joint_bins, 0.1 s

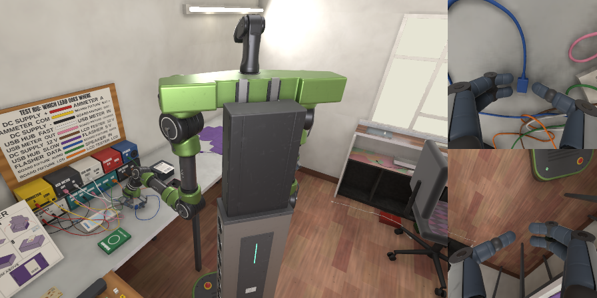R joints 21 -15 132 -39 -101 -118, 317 -385 929, 0 0 -100, 11 99 0, 19, tips 0 -19 130, 12 18 130, -12 18 130. L joints 39 -8 105 -28 -71 -127, 347 489 806, 3 -4 -100, 4 100 -4, 27, tips 0 23 130, 12 -21 131, -12 -21 131. Torso joints 663. Base. Camera -712 260 1757, 84 -21 -50, -23 -97 2

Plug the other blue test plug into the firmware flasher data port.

128 128 128 128 128 128 40 128 128 128 128 128 128 128 128 128 128 128 127 128 129 129 54 128 128 128 128 128 128 128 128 128 128 128 128 128
